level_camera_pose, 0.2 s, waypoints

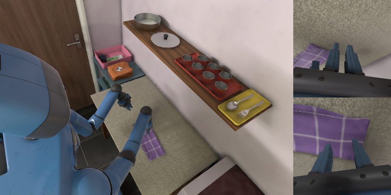R 69 1084 644, 4 100 0, -70 3 71, 44. L -55 1028 798, 39 92 1, 45 -20 87, 17. Base. Camera 1147, 5 75 66, 100 -7 0
R517771411504600500430503571044 L486757449539592501545480587017 B500500500

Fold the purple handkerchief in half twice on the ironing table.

R515772415503600500440502580048 L485756451543590500539482590017
